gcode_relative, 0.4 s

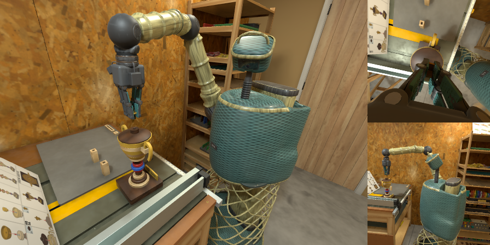R 626 129 1202, 0 -1 -100, -93 -37 0, 11. Base. Camera 658 668 1401, -34 -84 -41, -93 36 4

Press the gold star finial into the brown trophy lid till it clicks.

G91 G1 X-1.6 Y10.7 Z-2.7 A0.0 B0.0 C0.0 S0.4
